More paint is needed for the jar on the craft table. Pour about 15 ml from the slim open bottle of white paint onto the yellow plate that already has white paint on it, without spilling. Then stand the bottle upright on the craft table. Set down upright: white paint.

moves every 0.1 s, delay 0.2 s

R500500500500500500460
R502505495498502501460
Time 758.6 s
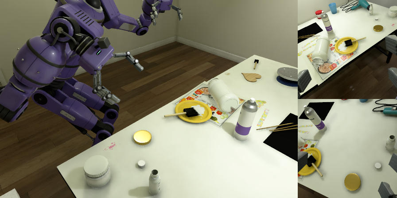C535 R484588394572568484445542428128e381606393 L525574539519552417403498477128e484610631

R505512488496505502460
R509520480494509503500
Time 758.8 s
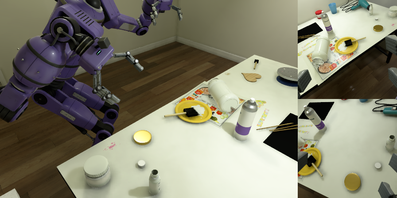C535 R484588393571568483443541428127e381605393 L525574539519552417403498477128e484610631

R512526473491512504460
R513529470490513505463
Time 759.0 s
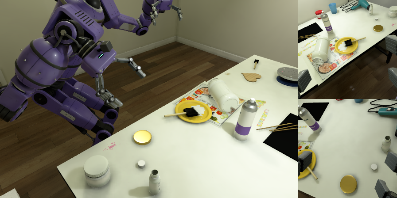C535 R486593389568569476438537430100e381605393 L525574539519552417403498477128e484610631

R513529469490513505500
R512529469490513505500e512494493
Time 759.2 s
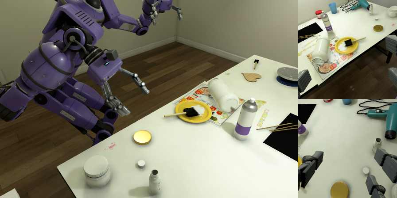C535 R489599382563569464431529434088e381604392 L525574539519552417403498477128e484610631

R512529469490513505500e516495492
R513530469490514505500
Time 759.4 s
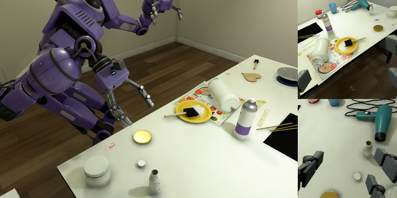C535 R492606376556568453424521439074e384602391 L525574539519552417403498477128e484610632

R513530469490514505500
R511528473491512505500
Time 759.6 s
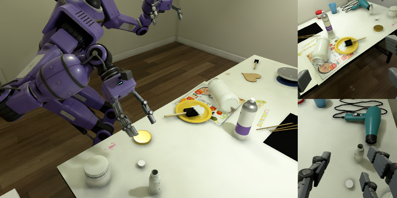C535 R495612369548566443417514446063e388601389 L525574539519552417403498477128e484610632

R509525477492510504500
R507520482493508503500
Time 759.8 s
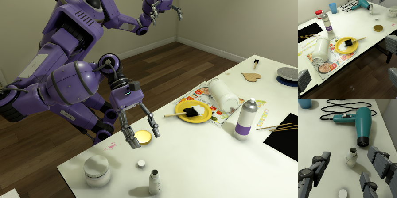C535 R497619363540564434412507453063e392599386 L525574539519552417403498477128e484610631

R504515488495506503500
R502509493497504502500
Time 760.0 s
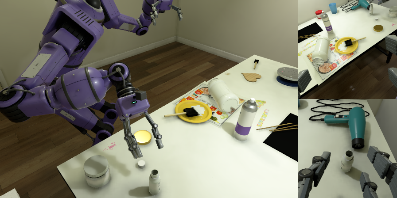C535 R499623358534561428409502459063e396598385 L525574539519552417403498477128e484610631

hold
hold
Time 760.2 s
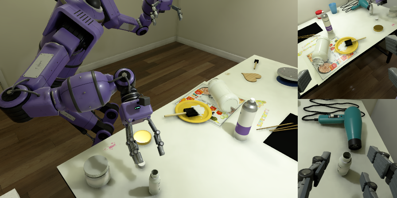C535 R500625357531560426408500462063e399598384 L525574539519552417403498477128e484610631

R500502499
R502513495
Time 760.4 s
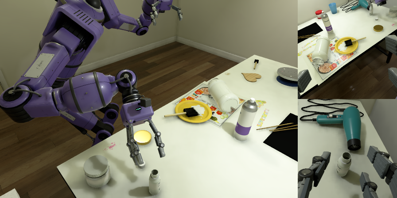C535 R500625357530559426408500462063e399598384 L525574539519552417403498477128e484610631

R504524490
R505532487e501513504
